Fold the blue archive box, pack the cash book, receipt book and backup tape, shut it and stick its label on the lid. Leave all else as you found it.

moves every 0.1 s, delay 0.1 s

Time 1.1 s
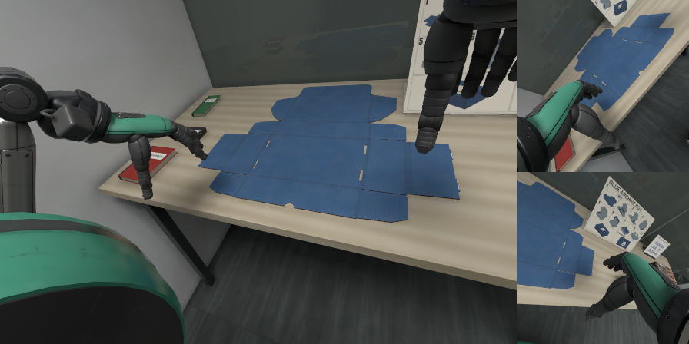C540 R541541309500600500566500575096t515488623i521606624m504606625r487607622l472604602e585511232 L448564332500600499433499425096t515512623i521394624m504394625r487393622l472396602e398580276 E543528

hold
E490504
E465514
E431528
E397541
E376550
E373551
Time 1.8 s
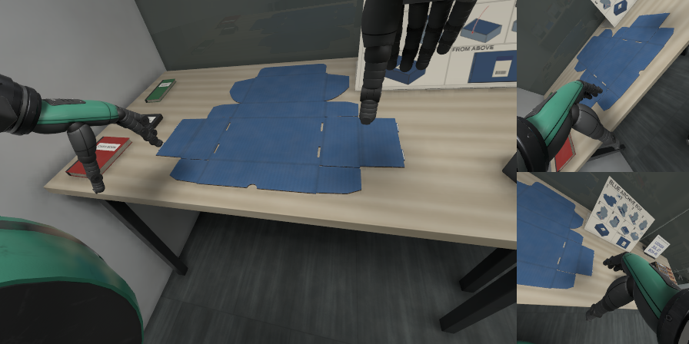C547 R524538316500600500549500587096t515488623i521606624m504606625r487607622l472604602e583508250 L429561320500600499450499413096t515512623i521394624m504394625r487393622l472396602e390577255 E531533

E388545
E421531
hold
hold
hold
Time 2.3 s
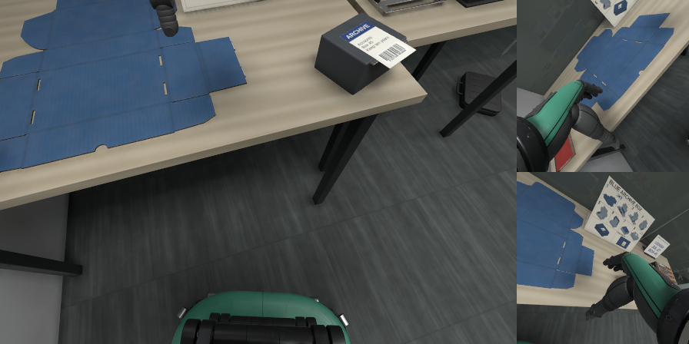C562 R478534319500600500501500600096t515488623i521606624m504606625r487607622l472604602e562503289 L393556277501600499498499400096t515512623i521394624m504394625r487393622l472396602e391573201 E501544

hold
hold
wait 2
R500497499 L500497499
R500490498e501488495 L500491499e501494502
R500481498501500500500e501476491 L500483499501500500500e501487502
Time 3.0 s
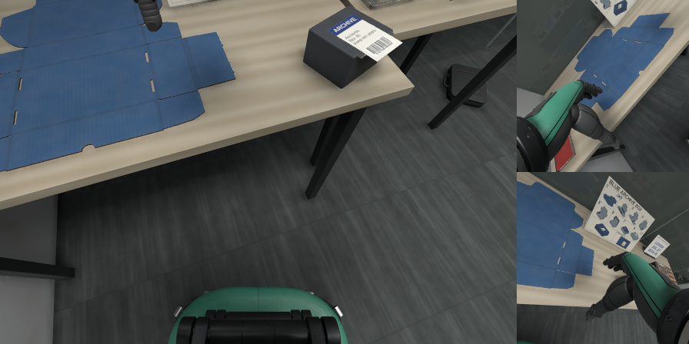C563 R476533319500600500499500600096t515488623i521606624m504606625r487607622l472604602e561503291 L392556275501600499500499400096t515512623i521394624m504394625r487393622l472396602e391572199 E500545

R500473498e502467488 L500475498e501479501
R501472498e501468488 L500472497501500500500e498476502
R501472499e501469488 L500471499e497474502
R500477500500500500500e500473490 L500476501e498476500
R500479501e500475491 L500478501e500477499
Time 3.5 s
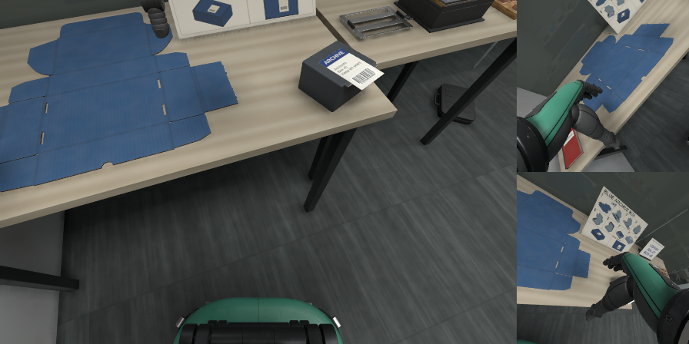C559 R476534324500600501499499600096t515488623i521606624m504606625r487607622l472604602e561502292 L392557280501600501500501400096t515512623i521394624m504394625r487393622l472396602e390576207 E500545

R500479500e500475491 L500479500e501477498
R500479500e500474491 L500479499e501477497
R500479500e500475491 L501478500e500477498
R501479501e500475492 L500478500e500477499
R500479501e500476492 L500479501e500478499
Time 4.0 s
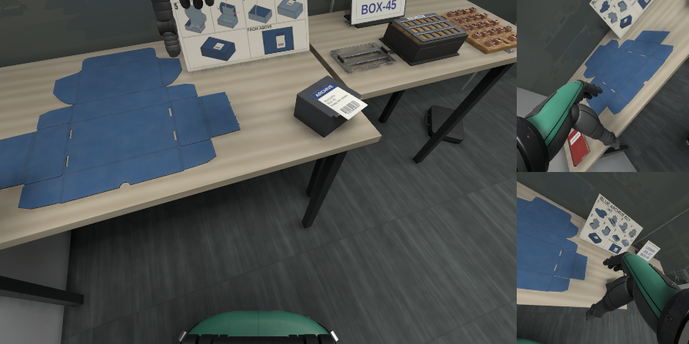C555 R476537331500600501499499600096t515488623i521606624m504606625r487607622l472604602e561503294 L392561287501600500500500400096t515512623i521394624m504394625r487393622l472396602e390578213 E500545

R500481501e500477493 L500481500e501479499
R500482501e499478493 L500481501e501480500
R500486501499500500500e500480494 L500485501499500500500e503482499
R500493501e500485496 L500491501e505487498
Le504495498
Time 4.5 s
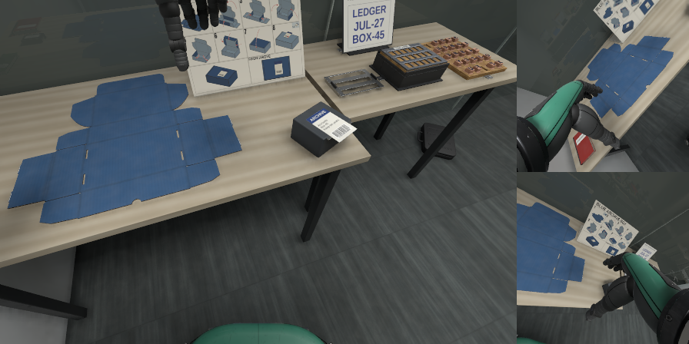C552 R476541337500600500499500600096t515488623i521606624m504606625r487607622l472604602e560505295 L392564293501600500500500400096t515512623i521394624m504394625r487393622l472396602e390581218 E500545

hold
hold
R500498501
hold
B500501501
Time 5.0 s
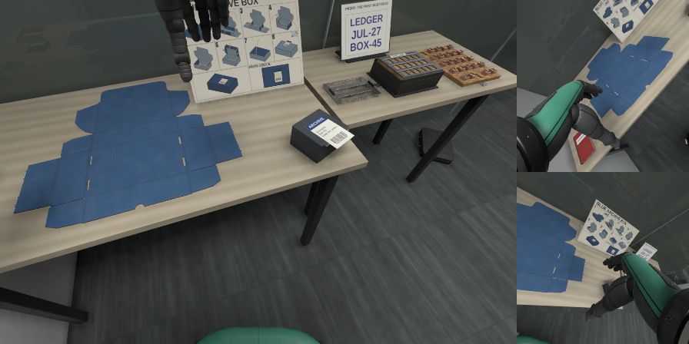C552 R476544338500600500499500600096t515488623i521606624m504606625r487607622l472604602e560506296 L392566294501600499500499400096t515512623i521394624m504394625r487393622l472396602e392582218 E500545

B503507509
B508519525
B514534543
R493501502 B517546558
B520554567
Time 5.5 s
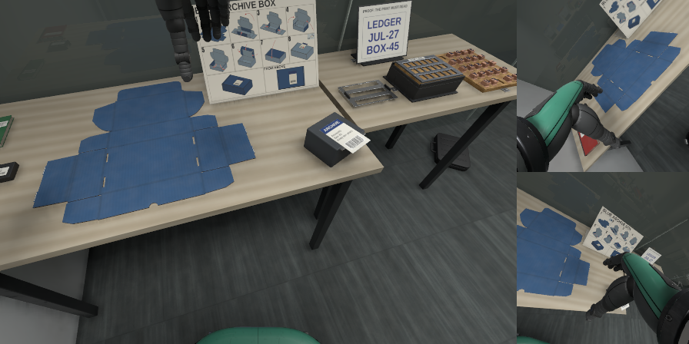C552 R476543338499600500499500600096t515488623i521606624m504606625r487607622l472604602e558506297 L391565294500600500500500400096t515512623i521394624m504394625r487393622l472396602e389582219 E500545

B520557571
L500499498 B520554569
B517547561
B514536547
B509523530
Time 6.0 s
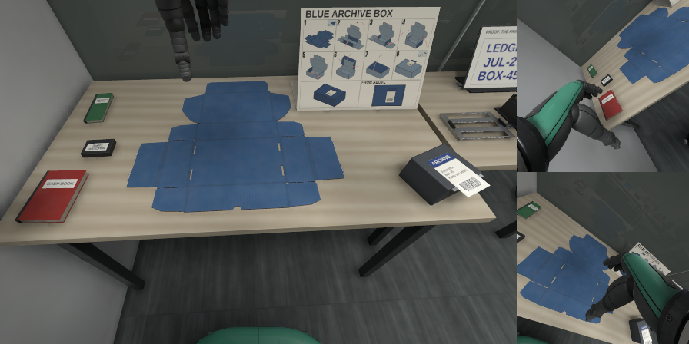C552 R476544338501600500499500600096t515488623i521606624m504606625r487607622l472604602e561506296 L392567294501600499500499400096t515512623i521394624m504394625r487393622l472396602e393582218 E500545

hold
hold
hold
hold
hold
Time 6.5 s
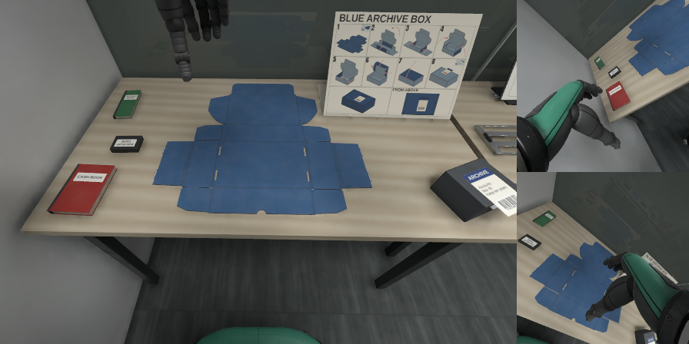C552 R476543338500600500499500600096t515488623i521606624m504606625r487607622l472604602e560506296 L392566294501600500500500400096t515512623i521394624m504394625r487393622l472396602e391582219 E500545

hold
hold
hold
hold
hold
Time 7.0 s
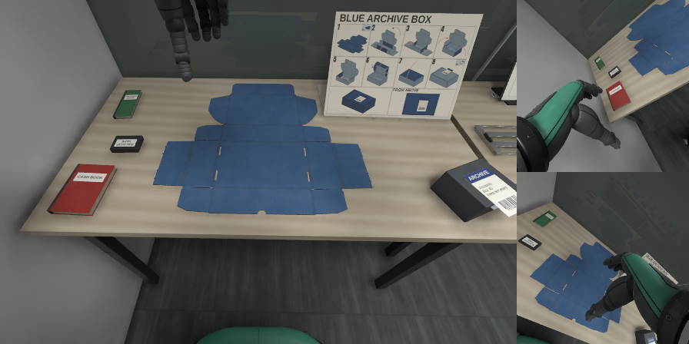C552 R476543338500600500499500600096t515488623i521606624m504606625r487607622l472604602e561506296 L392566294501600499500499400096t515512623i521394624m504394625r487393622l472396602e392582218 E500545

hold
Rt509505502i500504498m500501500
Rt540530500i501512494m500511498r500505499l500501499
Rt558560485i504528483m500526493r498515494l497504497
Rt547583464i505535474m500534486r497523488l493512491
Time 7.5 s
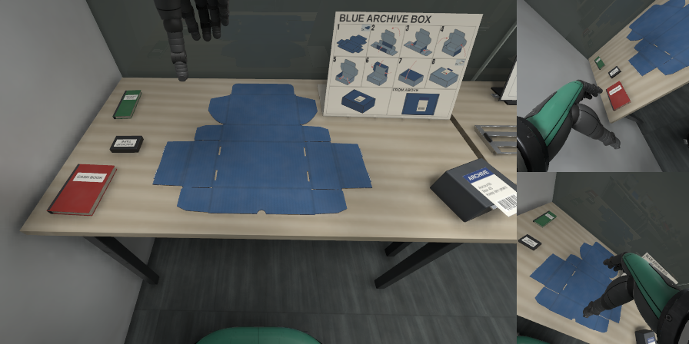C552 R476543338500600500499500600096t530496625i521608623m504610625r487608621l472604602e561506296 L392566294501600499500499400096t515512623i521394624m504394625r487393622l472396602e392582218 E500545

Rt505586453i505528476m500528485r496526484l490518485
Rt482559465i502513487m501516488r497517488l491515485
Ri501505494m501510491r498514488
Rt488508497i500503496m500507493r499508492
Rt494503499
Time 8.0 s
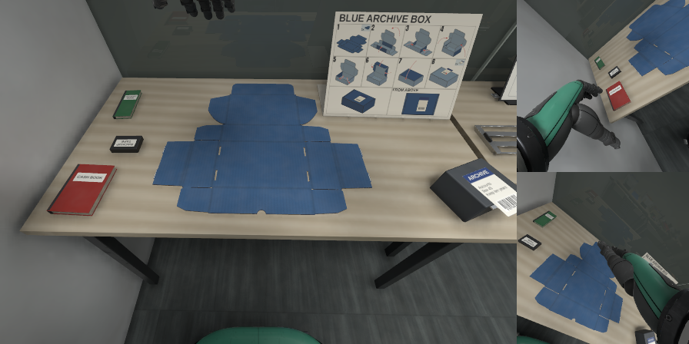C552 R476543338500600500499500600028t561601575i526640601m505648607r483640603l462620589e560506296 L392566294501600499500499400096t515512623i521394624m504394625r487393622l472396602e392582218 E500545

R499500499
R497502498498499502500i501503496
R493506495495498505500
R488509492492496509500
R482511488488495513500e504512504
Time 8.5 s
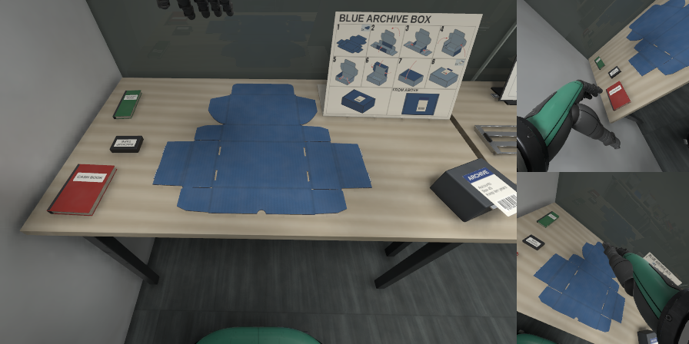C552 R475544337497600497498503600027t555604574i526640601m504653602r482645598l461620589e561507297 L392566294501600499500499400096t515512623i521394624m504394625r487393622l472396602e392582219 E500545

R477512485485495517500e504515505
R474510481482495520500e506518505
R470507477480494524500e508525506
R468501476477495529500e509529506
R468493476473497533500e512534505
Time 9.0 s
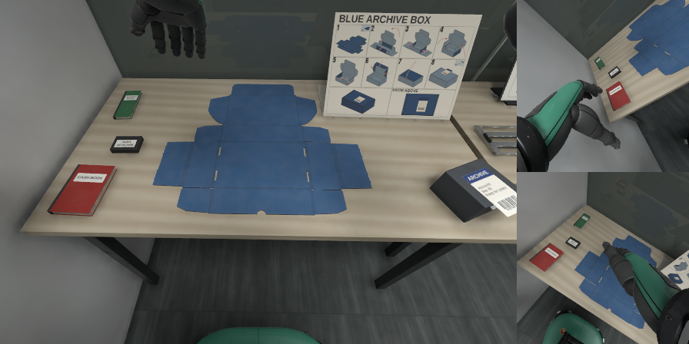C552 R462549328470590470484527595027t555604574i527640601m504653602r482645598l461620589e563516299 L392566294501600499500499400096t515512623i521394624m504394625r487393622l472396602e392582218 E500545

R470482480471500537500e511536504
R473472486468503540500e512539502
R481462498466506542500e513542499
R491455513463510544500e514545496
R505452531461515546500e515548493
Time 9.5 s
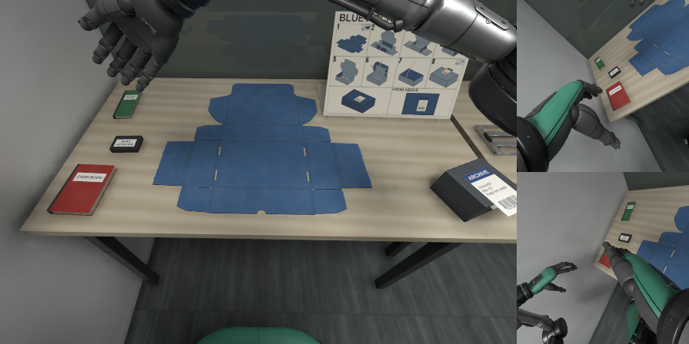C552 R446537318429531437458552574027t555604574i527640601m504653602r482645598l461620589e568533300 L392566294501600499500499400096t515512623i521394624m504394625r487393622l472396602e391582219 E500545

R522457551458520546500e516550489
R541467571455525545500e517550485
R559485586452529544500e516550481
R557487573451526543500e508545481
R545478547452519543500
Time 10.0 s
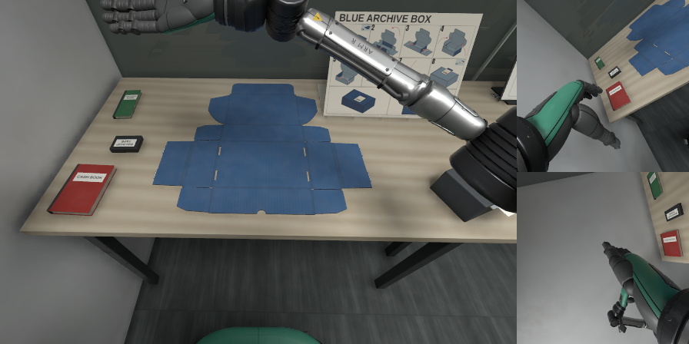C552 R459514347426435480436557552027t555604574i527640601m504653602r482645598l461620589e576557295 L392566294501600499500499400096t515512623i521394624m504394625r487393622l472396602e391582218 E500545

R535473526453512544500
R536485521452509544500
R538503520450507542500e480532486
R539520517449506540500e479532484
R536521509453505535500e477527486
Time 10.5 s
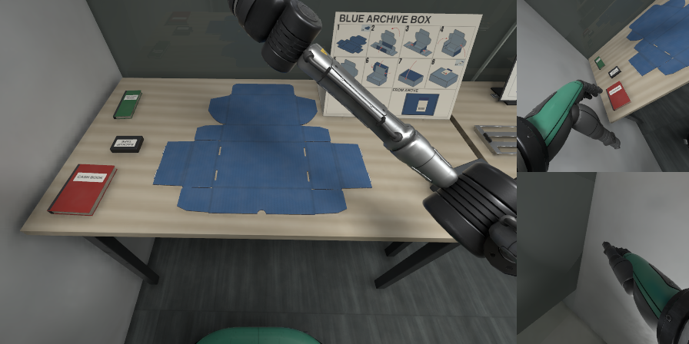C552 R482507368488421560410534528028t555604574i527640601m504653602r482645598l461620589e572572288 L392566294501600499500499400096t515512623i521394624m504394625r487393622l472396602e392582219 E500545

R533506499461505529500e473518491
R529494489467504523500e469510495
R534501484469502516500e479509494
R545531489468499511500e502513488
R550577506460498511500e524517481
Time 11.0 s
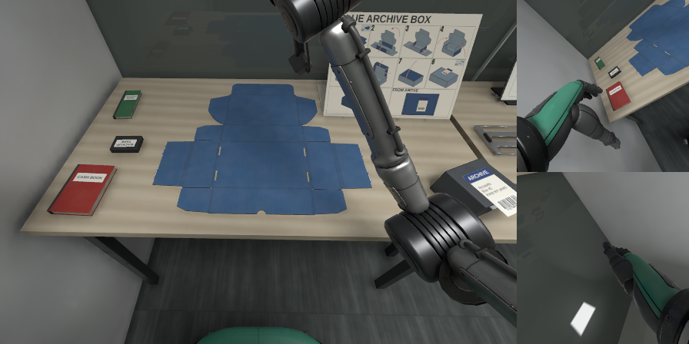C552 R501514369518479596402507520028t555604574i527640601m504653602r482645598l461620589e560581284 L392566294501600499500499400096t515512623i521394624m504394625r487393622l472396602e392582219 E500545

R549610516453499515500e535517477
R546618511451502518500e537513475
R545608497453504518500e535510475
R543592485457506517500e532507476
R541578477460506516500e530504477
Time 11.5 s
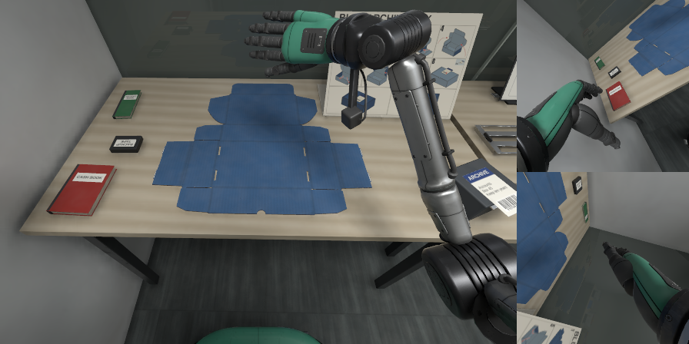C552 R524565370512554583402495518028t555604574i527640601m504653602r482645598l461620589e576589272 L392566294501600499500499400096t515512623i521394624m504394625r487393622l472396602e391582218 E500545

R539565474464507515500e528502479
R536552472468507514500e525500480
R531542472471508513500e521499482
R527532474475507511500e518498484
R523525477479506509500e516497487
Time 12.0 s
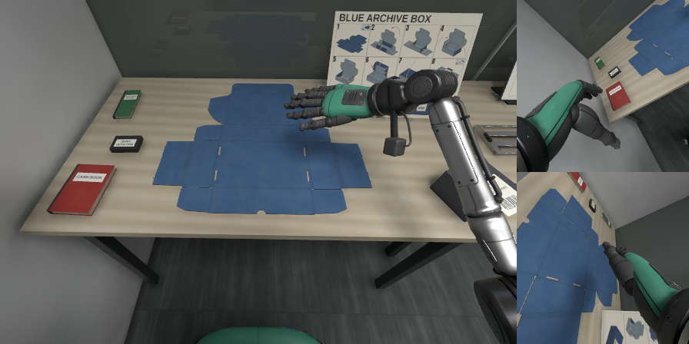C552 R542598356499593536407485535028t555604574i527640601m504653602r482645598l461620589e589590261 L392566294501600499500499400096t515512623i521394624m504394625r487393622l472396602e391582218 E500545

R519518480483505507500e514497489
R515513484487504506500e510497491
R511508488490503504500e507498494
R507505493493502503500e505499497
R503502497
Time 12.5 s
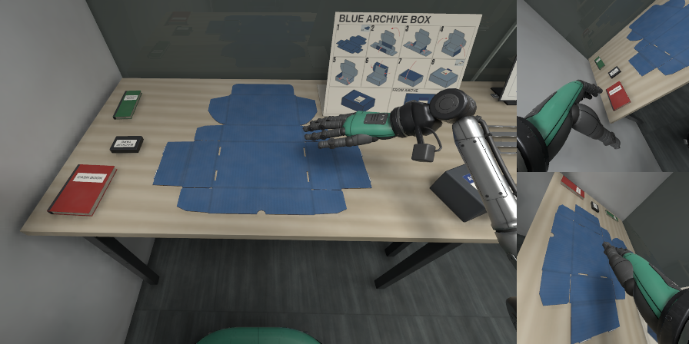C552 R550608346488599510412485546028t555604574i527640601m504653602r482645598l461620589e595589255 L392566294501600499500499400096t515512623i521394624m504394625r487393622l472396602e391582219 E500545

hold
hold
hold
Lt507496501i500497499m500499500
Lt537473501i501491496m500491499r500496499
Lt557443487i503475486m500478495r499487495l497496497
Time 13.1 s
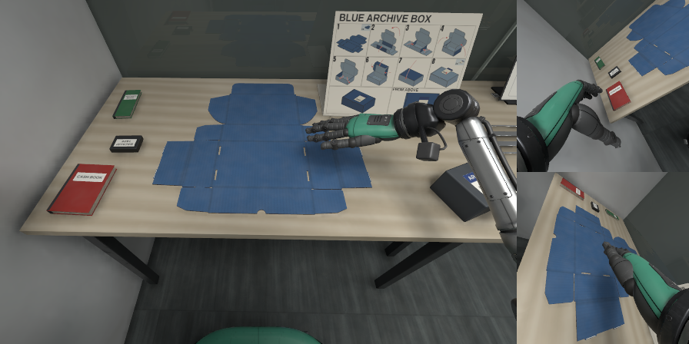C552 R551608345487599507413486547028t555604574i527640601m504653602r482645598l461620589e596589255 L392566294501600499500499400096t520509624i521393624m504393625r487393622l472396602e391582219 E500545

Lt549419467i505470479m500461483r496472485l494491493
Lt510414453i505473478m500465479r496470480l490484486
Lt485440464l491484485
Li501492491m501492491r498490491l494490489
Lt487488493r499495495l497495494
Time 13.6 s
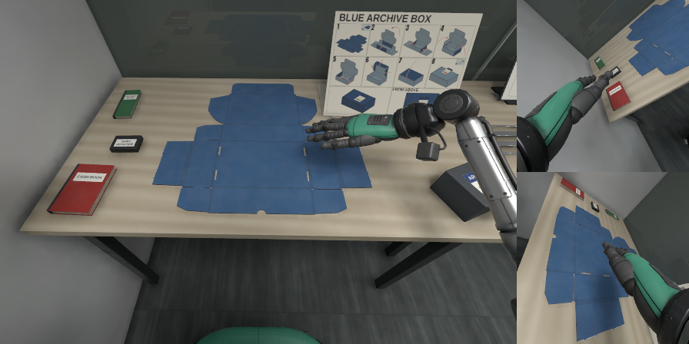C552 R551608345487599507413486547028t555604574i527640601m504653602r482645598l461620589e596589255 L392566294501600499500499400034t566404579i527361602m504349604r483359601l462381590e391582219 E500545

L500500500t493495497l498497496
R499513507500497500500 L510509509501506500500t496497499m500499500l499497497e498495492
R497535518500492500500 L525523524501514499500e498495490
R494551524500490500500 L537535536502521498500l500498497e499497496
R493553523500491500500 L541538541503523498500
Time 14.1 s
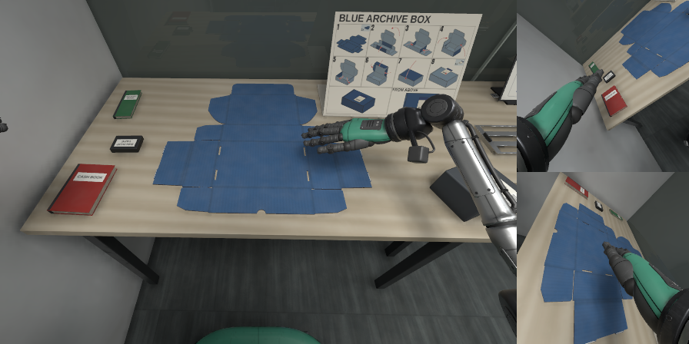C552 R550617350487599506410485541028t555604574i527640601m504653602r482645598l461620589e594589258 L398572300501600500488500401028t556396574i526360602m505346602r482355597l460378586e391581217 E500545

R493548515500494500500 L542539540503523498500l500500499
R493541508 L542537539503523498500
R494533503 L542537538504523498500
R495526501 L541537539504523498500
R497520501 L541538540504523498500e503504536
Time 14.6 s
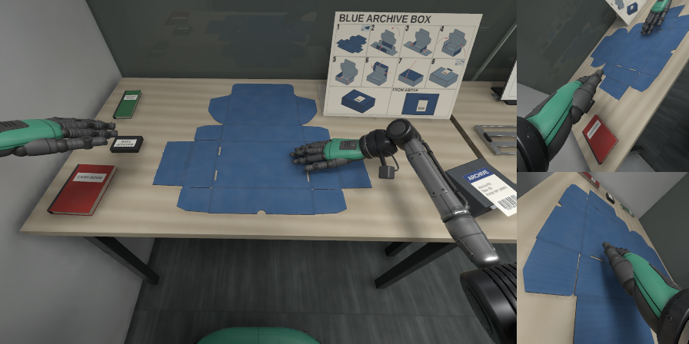C552 R547638355486599505407485535028t555604574i527640601m504653602r482645598l461620589e585590265 L419591320505600503450505413028t556396574i526360602m505346602r482355597l460377585e388580223 E500545

R497516500i500503497 L541538541503523498500e510509541
R498514499i500502498 L541538541504523497500e518514544
Rm500498503 L541538541504523497500e524514546
R498509499i500500499r500499501 L541539542504523498500e531515548
L541538542503523498500
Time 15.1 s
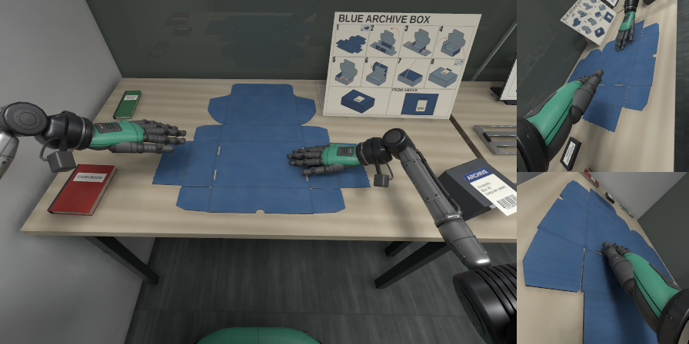C552 R546642356483598507408482535032t555604574i527646595m504658597r482647595l461620589e583591265 L439611340510599504421510440028t556396574i526360602m505346602r482355597l460377585e394583245 E500545

Ri500498501m500494507r500497503 L538539539503521498500
Ri500498501m500493509r500496504l499503496 L534539534503518498500
Ri500498501m500493509r500496504 L527540525503512499500
Ri500499500m500493509r500497504 L519540516502507500500
Ri500498501m500494507r500497504 L511537508
